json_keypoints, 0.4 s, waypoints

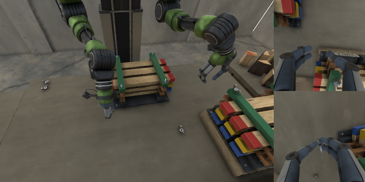R 444 -120 123, -1 0 -100, -99 10 1, 8, tips 0 -14 145, 12 11 146, -12 12 147. L 402 343 217, -1 0 -100, -1 100 0, 38, tips 0 28 145, 12 -27 146, -12 -27 146. Base. Camera 779 -76 629, -64 14 -75, 19 98 3
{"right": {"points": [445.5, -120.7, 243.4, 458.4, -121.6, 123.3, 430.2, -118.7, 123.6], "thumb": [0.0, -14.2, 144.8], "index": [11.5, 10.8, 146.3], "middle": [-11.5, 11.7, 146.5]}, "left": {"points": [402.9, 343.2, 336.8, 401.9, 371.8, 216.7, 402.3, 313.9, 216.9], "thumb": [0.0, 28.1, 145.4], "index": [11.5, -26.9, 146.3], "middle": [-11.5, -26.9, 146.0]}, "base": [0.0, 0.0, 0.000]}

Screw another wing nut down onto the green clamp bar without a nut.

{"right": {"points": [443.0, -123.7, 243.8, 451.9, -123.9, 123.7, 432.0, -121.9, 123.9], "thumb": [0.0, -8.9, 142.7], "index": [11.5, 6.0, 144.6], "middle": [-11.5, 6.1, 144.5]}, "left": {"points": [400.3, 339.7, 338.8, 399.5, 368.3, 218.8, 399.9, 310.9, 218.9], "thumb": [0.0, 28.2, 145.3], "index": [11.5, -26.8, 146.2], "middle": [-11.5, -27.0, 146.0]}, "base": [9.4, 9.7, 0.000]}
